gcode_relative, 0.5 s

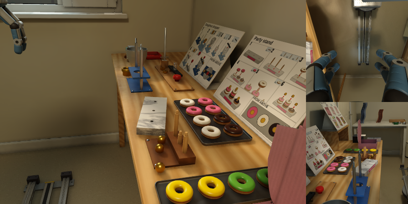R 597 -159 282, 0 0 -100, 0 100 0, 96, tips 18 -57 147, 18 55 147, -18 55 147, -18 -55 147. Base. Camera -42 -411 402, 89 -20 -41, -21 -98 2

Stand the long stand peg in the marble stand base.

G91 G1 X0.0 Y0.0 Z0.0 A0.0 B0.0 C0.0 S65.0
M100 (thumb) 0.0 12.2 0.1
M100 (index) 0.0 -16.1 -0.1
M100 (middle) 0.0 -16.1 -0.1
M100 (ring) 0.0 16.2 -0.1
M100 (base) 24.4 -0.2 -2.2
